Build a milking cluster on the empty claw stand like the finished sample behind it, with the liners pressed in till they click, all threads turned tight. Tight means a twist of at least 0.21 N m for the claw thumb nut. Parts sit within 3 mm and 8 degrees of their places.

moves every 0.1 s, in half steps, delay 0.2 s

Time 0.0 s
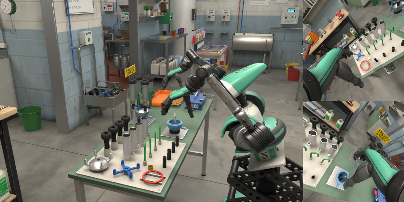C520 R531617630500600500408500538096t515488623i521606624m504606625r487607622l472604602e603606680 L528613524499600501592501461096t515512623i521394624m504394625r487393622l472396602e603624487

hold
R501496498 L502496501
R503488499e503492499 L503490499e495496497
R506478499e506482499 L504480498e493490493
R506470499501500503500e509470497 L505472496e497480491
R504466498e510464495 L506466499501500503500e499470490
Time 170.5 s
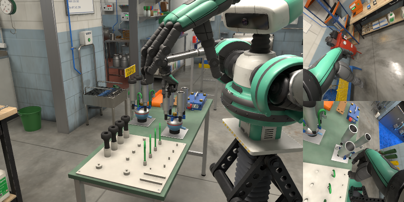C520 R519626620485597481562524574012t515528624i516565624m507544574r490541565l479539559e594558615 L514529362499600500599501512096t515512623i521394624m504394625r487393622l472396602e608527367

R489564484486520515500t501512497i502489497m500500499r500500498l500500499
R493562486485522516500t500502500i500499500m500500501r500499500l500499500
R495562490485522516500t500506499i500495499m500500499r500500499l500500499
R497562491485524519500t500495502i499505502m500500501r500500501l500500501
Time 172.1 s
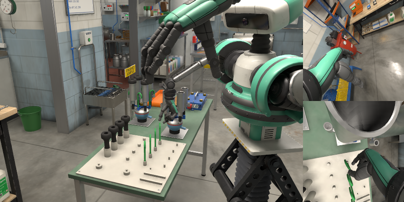C520 R514660613443577471570564531009t516530624i515563625m507544574r490540566l479539560e594561615 L514529362499600500599501512096t515512623i521394624m504394625r487393622l472396602e607527367

R487516494
R489512495
hold
hold
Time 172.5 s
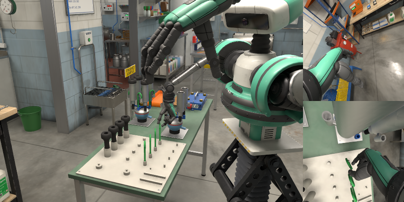C520 R511664611442576471570564531009t516530624i515563625m507544574r490540566l479539560e590561615 L514529362499600500599501512096t515512623i521394624m504394625r487393622l472396602e608527367

hold
hold
Rt499503500i500498500
Rt500505500i501496500
Rt500505500i501496500
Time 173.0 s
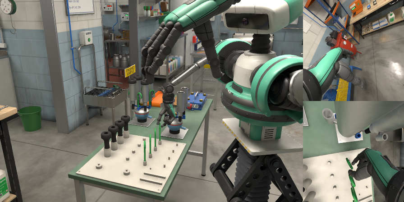C520 R511664611442576472570564531009t515530624i515563625m507544574r490540566l479539560e589561615 L514529362499600500599501512096t515512623i521394624m504394625r487393622l472396602e608527367

Rt500504500i500495500
Rt500504500i500496500
Rt499504500i500495500
Rt500501499i500498499
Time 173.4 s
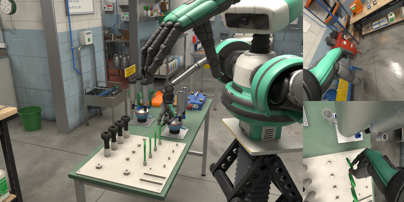C520 R511664611442576472570564531001t515535624i516558626m507544574r490540566l479539560e589561615 L514529362499600500599501512096t515512623i521394624m504394625r487393622l472396602e607527367

Rt501504498i501496498m500500498r500500498l500500498
R500498500m500500497r500500497l501500497
R500484500t501505499i501495499m500500497r500500497
R500470500t500505499m500500497r500500497l501501498
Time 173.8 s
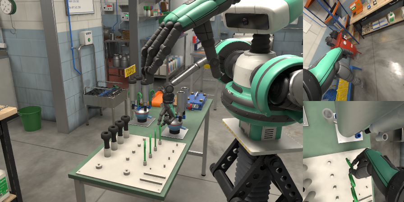C520 R511664611442576472570564531000t515536624i516557625m507544573r490540565l478539559e589561615 L514529362499600500599501512096t515512623i521394624m504394625r487393622l472396602e608527367

R500476500m500500497r500501498l500501498
Rr500501498
R500498500
hold
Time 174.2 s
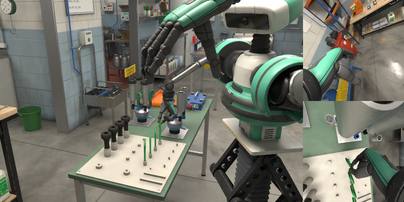C520 R511660611442577472570564531000t515536624i516557626m507544569r490541562l479540556e591561615 L514529362499600500599501512096t515512623i521394624m504394625r487393622l472396602e607527367

R500496500
R500472500
R501444503500498500500
R503416507500494500500
R504396512500490500500e546498492
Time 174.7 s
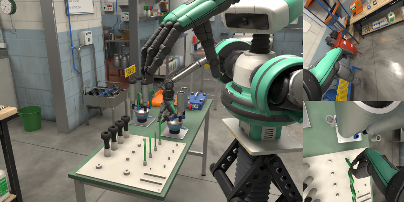C520 R511658611442577472570564531000t515536624i516557626m507544569r490541561l479540555e593561615 L514529362499600500599501512096t515512623i521394624m504394625r487393622l472396602e608527367

R508382517502488501500e553500489
R509374523502488501500e548498488
R511372526500488500500e533496490
R514374530500488500500e522496492
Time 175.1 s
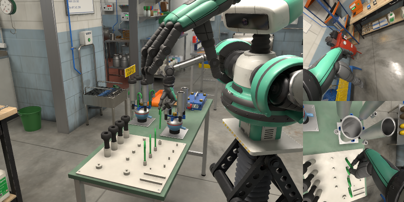C520 R512637613444577469568564536000t515536624i516557626m507544569r490541561l479540555e602560613 L514529362499600500599501512096t515512623i521394624m504394625r487393622l472396602e607527367

R517376537500488500500e518500495
R519376544500486500500e508500498
R528386556502484501500
R536402569502482501500t502505499m500500499e504482498
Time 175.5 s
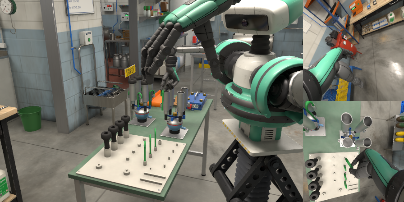C520 R516611620447577465565564542000t515536624i516557626m507544569r490541561l479540555e608559611 L514529362499600500599501512096t515512623i521394624m504394625r487393622l472396602e607527367

R546426587501478498500e508474495
R554450601503474499500e502464497
R556472612502472501500e499466497
R555496617502472501500e489484502
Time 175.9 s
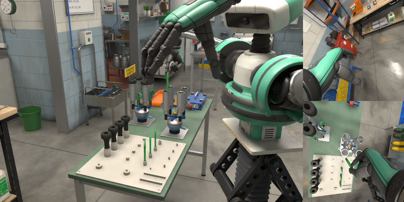C520 R524590634452578459559563551000t516536624i516557626m507544568r490541561l479540555e610556611 L514529362499600500599501512096t515512623i521394624m504394625r487393622l472396602e607528367

R550534606503472499500
R539572590504474500500
R528604568504478500500
R518618545503480499500
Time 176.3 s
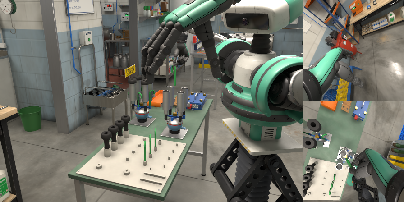C520 R535589656461578451547563562000t516536624i516557626m507544568r490541561l479540555e608552611 L514529362499600500599501512096t515512623i521394624m504394625r487393622l472396602e608527367

R511626526503484499500
R507626514504486500500
R504612505504488500500
R502588497503490499500
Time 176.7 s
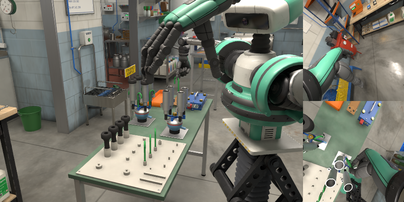C520 R540612666468578446536563569000t516536624i516557626m507544568r490541561l479540555e605556612 L514529362499600500599501512096t515512623i521394624m504394625r487393622l472396602e608527367

R500550496
R499518497
hold
hold
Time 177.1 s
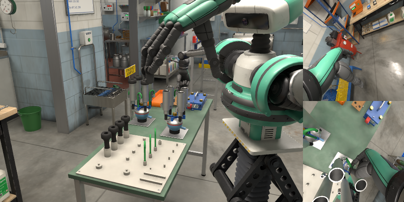C520 R540631666472579445531562572000t516536624i516557626m507544568r490541561l479540555e603559613 L514529362499600500599501512096t515512623i521394624m504394625r487393622l472396602e608527367

R496502495500502500500
R492504490502502501500
R492506487502502501500
R494504491
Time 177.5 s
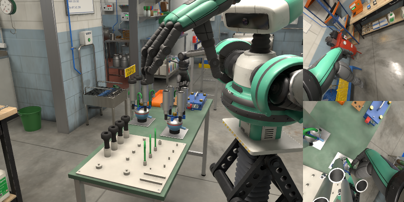C520 R540631666472579445532561572000t516536624i516557626m507544568r490541561l479540555e603559613 L514529362499600500599501512096t515512623i521394624m504394625r487393622l472396602e608527367

R496502495500502500500
hold
hold
hold
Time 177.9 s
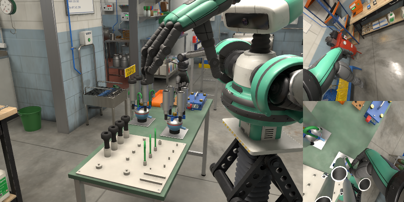C520 R539632664471579446533561572000t516536624i516557626m507544568r490541561l479540555e604559613 L514529362499600500599501512096t515512623i521394624m504394625r487393622l472396602e608527367

R500500500499500502500
R500502500
R500504500
R500506500
R500508500
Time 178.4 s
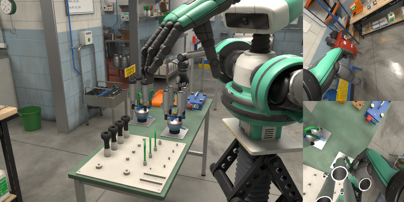C520 R539633664470579446532562572000t516536624i516557626m507544568r490541561l479540555e604559613 L514529362499600500599501512096t515512623i521394624m504394625r487393622l472396602e608527367

R500508500
hold
hold
hold
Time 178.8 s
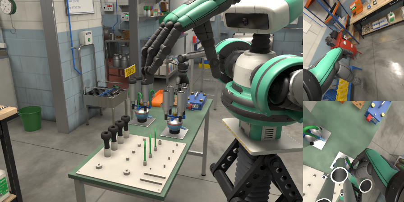C520 R539634664470579446532562572000t516536624i516557626m507544568r490541561l479540555e603559613 L514529362499600500599501512096t515512623i521394624m504394625r487393622l472396602e608527367

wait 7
R501506498500498500500
R501512498
R500514500
R500514500e496510502
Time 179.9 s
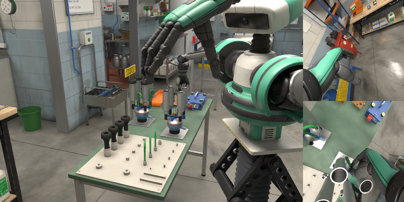C520 R539635664470579446532562572000t516536624i516557626m507544568r490541561l479540555e603559613 L514529362499600500599501512096t515512623i521394624m504394625r487393622l472396602e608527367

R500512500
R500506500
hold
Rt499505499
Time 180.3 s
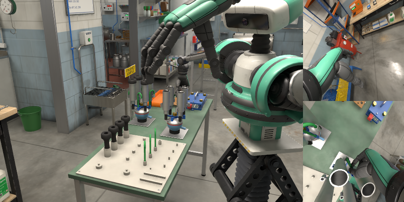C520 R539638664470579446532562572000t516536624i516557626m507544568r490541561l479540555e603561613 L514529362499600500599501512096t515512623i521394624m504394625r487393622l472396602e607527367

hold
R500502500
Rt500504499i500497499
R500500500t500501500i500499500
Rt500499500i500501500
R502498501t500499500i500501500
R502494504t500498500i500502500
R507482512t500498500i500503500
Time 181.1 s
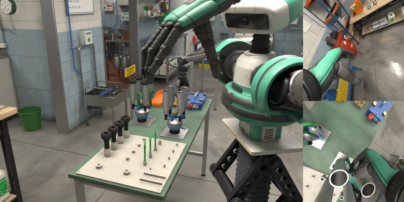C520 R539638664470579446532562572001t515535625i516557626m507544568r490541561l479540555e603561613 L514529362499600500599501512096t515512623i521394624m504394625r487393622l472396602e608527367

R511468519t501497500i500503500
R516442527497504501500t500498500m500500502r500500502l500500502
R515422521496510502500i499502500r500499503
R496414481494516506500m499501503r500499503
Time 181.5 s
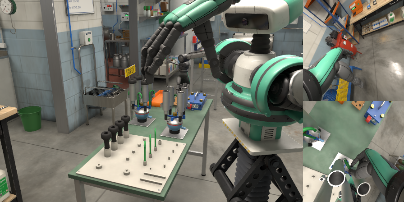C520 R541633667470579446532562572005t516532625i516560626m507544568r490541561l479540555e603560613 L514529362499600500599501512096t515512623i521394624m504394625r487393622l472396602e608527367

R474420433493520507500t500501500m499500502l500500502
R456438398493520507500m500500502r500500502
R448460381493518507500m500500502e548498481
R444480373492518509500m500500502l500499501
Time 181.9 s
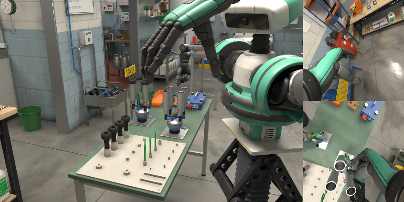C520 R538616661461575447538566565006t515532625i515562626m506544571r490540564l478540558e609557611 L514529362499600500599501512096t515512623i521394624m504394625r487393622l472396602e608527367

R442496372492518509500m500500502
R446518374492516509500
R448538378491516511500e510510495
R451562387491516511500e503514499
